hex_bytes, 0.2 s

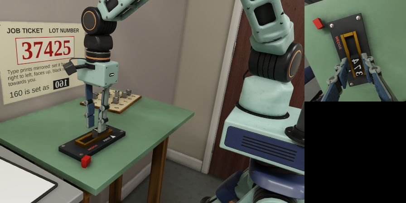R -132 312 650, 0 100 0, -86 0 50, 32. Base. Camera 377, 3 33 94, 99 -10 0

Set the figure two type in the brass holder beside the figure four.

7A882F7797FE800772C58800800800
